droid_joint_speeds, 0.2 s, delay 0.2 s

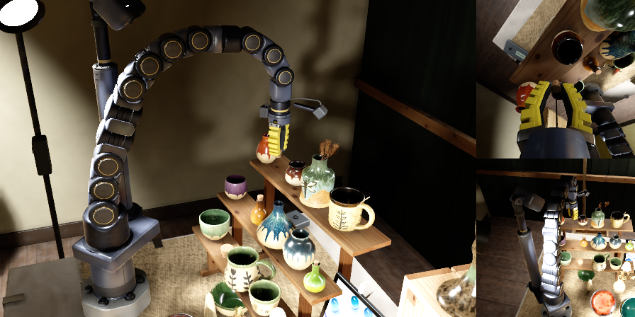R joints -41 7 -3 18 4 29 43, 291 285 362, 0 0 -100, 0 -100 0, 14. Camera 703 -702 864, -42 79 -45, 89 47 0

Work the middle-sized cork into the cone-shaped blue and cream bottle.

[0.39, -0.07, 0.17, 0.08, -0.33, -0.04, -0.43, 0.87]
